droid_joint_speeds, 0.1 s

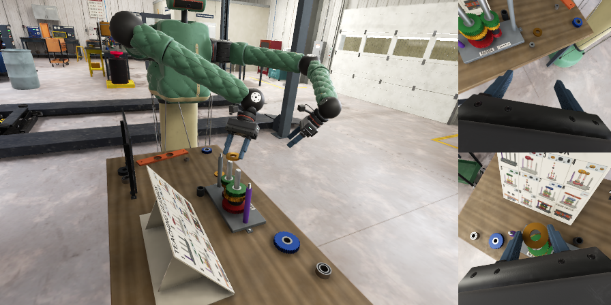R joints 102 15 -121 83 -108 83 125, 933 -64 1019, 37 -48 -79, -80 -60 -1, 51. L joints 88 45 -101 78 -51 82 -101, 840 263 992, -38 -49 -79, -79 61 1, 85. Torso joints 751. Base. Camera 1626 -422 1395, -81 40 -43, 41 91 6

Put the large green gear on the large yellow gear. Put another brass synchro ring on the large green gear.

[-0.17, -0.22, 0.03, -0.30, 0.15, 0.24, 0.39, 0.64, 0.00, 0.00, 0.00, 0.00, 0.00, 0.00, 0.00, 0.22, 0.000, 0.000, 0.000, 0.00]
